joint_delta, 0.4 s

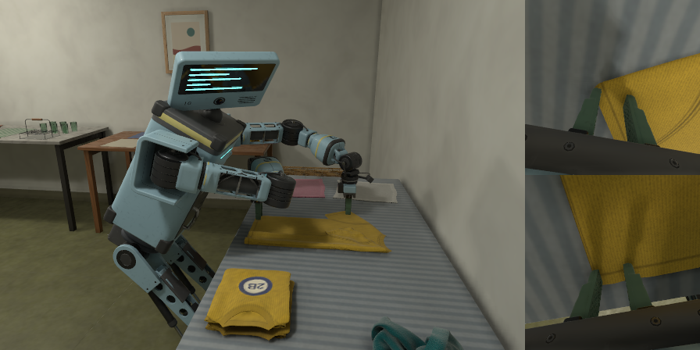R joints 103 -16 -96 100 74 -91 117, 259 154 794, 1 0 -100, 0 -100 0, 29. L joints 120 33 -108 72 -84 73 -142, 618 250 797, 1 0 -100, 0 -100 0, 30. Torso joints 366. Base. Camera 497 -1236 1388, -15 95 -29, 99 16 -1

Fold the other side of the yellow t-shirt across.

R498499496498497502500499 L494498502497496497500500 B500500500
